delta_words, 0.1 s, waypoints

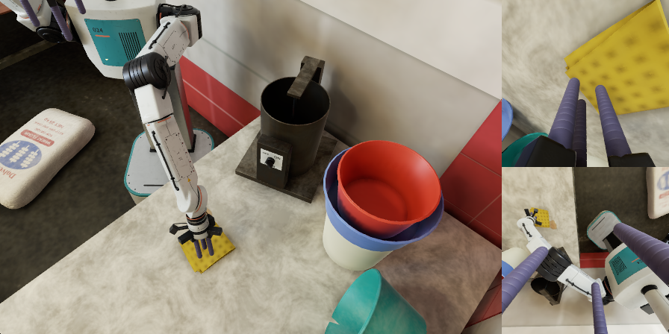R -474 496 806, 0 100 0, -100 0 1, 116. L -163 1169 476, 9 94 -33, -22 34 91, 31. Camera 1221, 0 81 58, 100 0 0

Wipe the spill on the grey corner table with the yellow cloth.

R away 1 tipaway 0 L down 7 away 1 ccw 1
